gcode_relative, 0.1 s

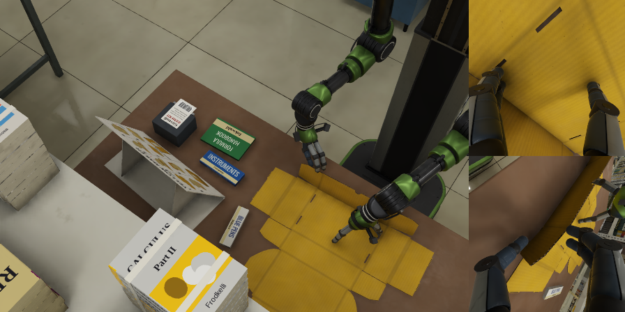R 412 -170 71, 35 61 -71, 34 62 71, 60, tips 0 -39 146, 12 38 147, -12 38 147. L 524 74 19, -1 -1 -100, 79 -62 0, 126, tips 0 75 146, 12 -74 147, -12 -74 147. Base. Camera 1323 248 1730, -40 -34 -85, -61 79 -3

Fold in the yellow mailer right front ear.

T1 G91 G1 X0.0 Y0.0 Z0.0 A0.0 B0.0 C0.0 S59.7
T2 G91 G1 X0.0 Y0.0 Z-1.7 A0.0 B0.0 C0.0 S125.8
